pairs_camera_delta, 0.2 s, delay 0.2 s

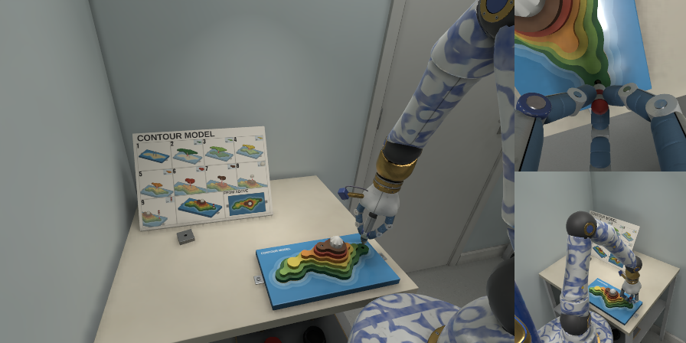R 286 163 675, -9 86 50, 58 -37 73, 8, tips 0 -13 146, 10 6 145, -10 6 146. Base. Camera 529, 1 -89 -46

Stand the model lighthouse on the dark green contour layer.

position x=+0 y=+10 z=+5 rotation rx=+0.0 ry=+0.4 rz=-0.7 grip=-8 thumb thumb_x=+0 thumb_y=+11 thumb_z=-6 index index_x=-13 index_y=-9 index_z=-8 middle middle_x=+15 middle_y=-9 middle_z=-10 | base forward=+0 left=+0 turn_left=+0.0
